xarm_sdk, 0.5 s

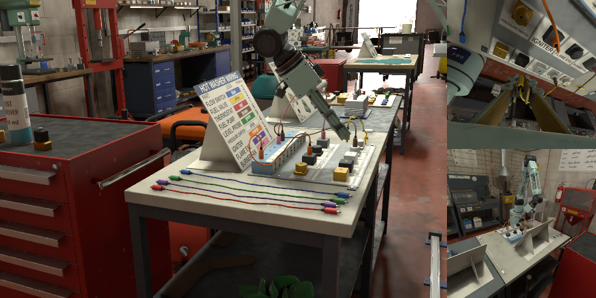R 447 -323 990, -56 -24 -79, 38 -93 2, 13. Base. Camera 231 980 1315, 40 -87 -28, -91 -41 -3
arm.set_servo_cartesian([446.9, -323.1, 989.8, 178.5, 37.5, 21.1])
arm.set_gripper_position(65)
base.move(0.0, 0.0, 0.0)

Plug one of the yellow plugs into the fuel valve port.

arm.set_servo_cartesian([445.9, -321.4, 954.9, 179.9, 38.1, 21.6])
arm.set_gripper_position(0)
base.move(0.0, -0.1, 0.0)
